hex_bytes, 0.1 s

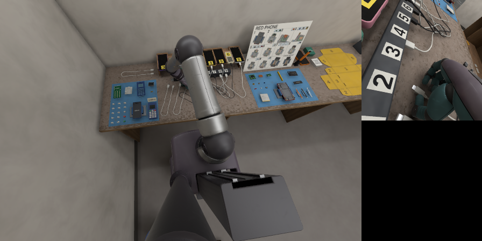R 54 795 589, 0 100 0, 99 0 -16, 12, tips 18 28 106, 17 66 108, 7 43 74, -10 40 66, -21 39 60. Base. Camera 792, 0 93 36, 100 0 0

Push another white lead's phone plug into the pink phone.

7FD80081E80C7FD855E4C80A81C8008097DC7FF800800800800800800800800800800800800
